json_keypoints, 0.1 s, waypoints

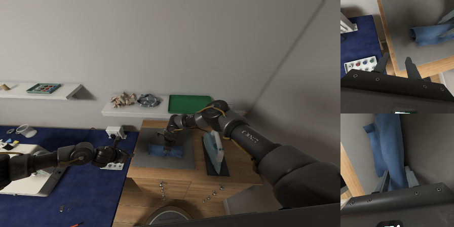R 529 -8 890, 3 21 -98, 99 -15 -1, 41. L 482 225 957, 45 -30 -84, -56 -83 0, 47. Base. Head -5 45. Camera 131 -7 1645, 70 -6 -71, -9 -100 0
{"right": {"points": [526.4, -33.3, 1007.6, 499.1, -3.8, 890.4, 559.9, -13.0, 890.1]}, "left": {"points": [427.8, 260.6, 1057.6, 463.9, 197.0, 956.8, 500.9, 252.4, 957.1]}, "base": [0.0, 0.0, 0.000], "head": [-0.087, 0.787]}

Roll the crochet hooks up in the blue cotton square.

{"right": {"points": [526.4, -34.8, 1007.0, 501.6, -3.8, 890.3, 558.0, -12.3, 889.9]}, "left": {"points": [427.8, 260.7, 1057.5, 463.9, 197.1, 956.7, 500.9, 252.5, 957.0]}, "head": [-0.080, 0.787]}
